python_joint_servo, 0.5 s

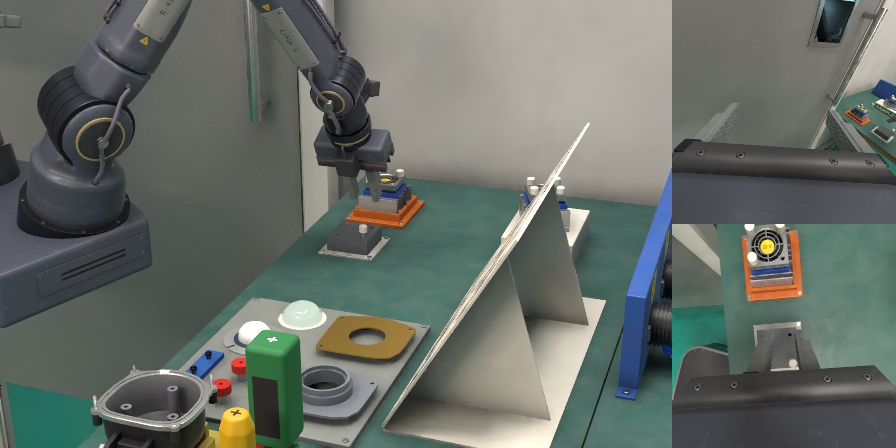R joints 18 25 -18 113 36 20 92, 449 -373 892, 42 14 -90, 34 -94 1, 27. L joints 45 -34 -36 150 60 71 49, 253 287 1118, 94 -29 -19, -27 -96 9, 110. Torso joints 530. Base. Camera -812 -1452 1532, 68 62 -39, 66 -75 -2
right.servo_j([0.310, 0.433, -0.308, 1.974, 0.627, 0.343, 1.603])
right.gripper.move(0.027)
left.servo_j([0.777, -0.588, -0.636, 2.615, 1.040, 1.236, 0.857])
left.gripper.move(0.110)
torso.move(0.530)
base.move(0.000, 0.000, 0.000)

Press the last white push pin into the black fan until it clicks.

right.servo_j([0.555, 0.475, -0.164, 2.005, 0.752, 0.298, 1.351])
right.gripper.move(0.000)
left.servo_j([0.777, -0.588, -0.637, 2.615, 1.040, 1.236, 0.856])
